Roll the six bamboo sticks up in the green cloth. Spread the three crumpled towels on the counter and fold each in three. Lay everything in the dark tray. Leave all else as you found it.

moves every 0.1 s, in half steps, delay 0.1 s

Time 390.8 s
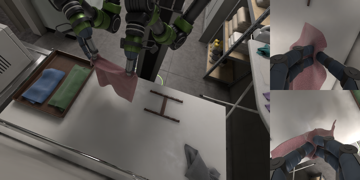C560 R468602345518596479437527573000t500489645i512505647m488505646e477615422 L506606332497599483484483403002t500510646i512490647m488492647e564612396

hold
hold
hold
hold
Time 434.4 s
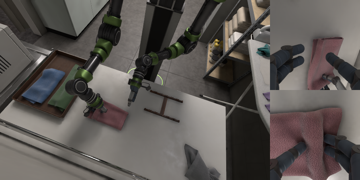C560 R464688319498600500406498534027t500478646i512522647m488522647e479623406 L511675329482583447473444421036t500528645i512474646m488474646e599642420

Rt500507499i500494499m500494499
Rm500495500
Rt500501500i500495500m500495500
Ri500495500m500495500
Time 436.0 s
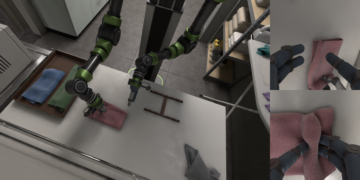C560 R464688319498600500406498533012t500482645i512512646m488510647e478623406 L511675329482583447473444421036t500528645i512474646m488474646e599642420

Rt500517493
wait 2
R502500501
R504494501
R506484500
R506472500500502498500
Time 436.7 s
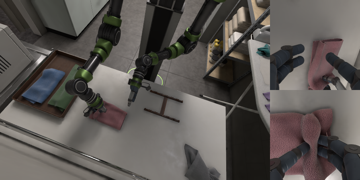C560 R464687319498600501406498533010t500483645i512510646m488510646e479623406 L511675329482583447473444421036t500528645i512474646m488474646e599642420

R508458500
R508448500
R510438499498504499500
R510434499497508497500
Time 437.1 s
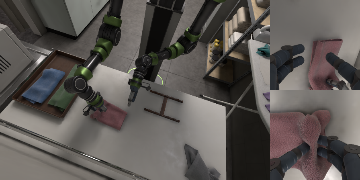C560 R465679319499600500406499535010t500483645i512510646m488509646e479624407 L511675329482583447473444421036t500528645i512474646m488474646e599642420

R512430499497512497500
R510430499499514496500
R511428501499518496500
R507428502499520496500
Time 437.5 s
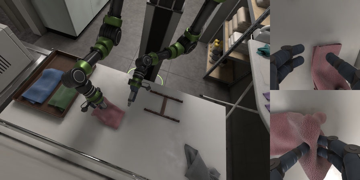C560 R467667318501600499409502542010t500483645i512510646m488509646e480625407 L511675329482583447473444421036t500528645i512474646m488474646e599642420

R503430505499522496500
R498430507499526496500
R490432509497528497500
R484436510497530497500
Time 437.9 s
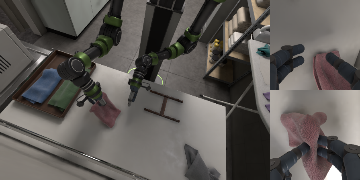C560 R467656319503600498415504553010t500483645i512510646m488509646e479625408 L511675329482583447473444421036t500528645i512474646m488474646e599642420

R479442514498532499500
R477446514498532499500
R473452515498534499500
R471456516498532499500
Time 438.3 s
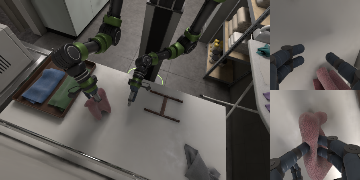C560 R463645321504600495429506570009t500483645i512510646m488509646e478626409 L511675329482583447473444421036t500528645i512474646m488474646e599642420

R471460516498532499500
R474464513498528499500
R476470512498524499500
R482476509500520498500
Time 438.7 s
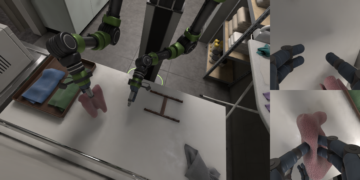C560 R458639323504600493442508581009t500483645i512510646m488509646e477626411 L511675329482583447473444421036t500528645i512474646m488474646e599642420

R487484507500514500500
R493488506500510500500
R497494505
hold
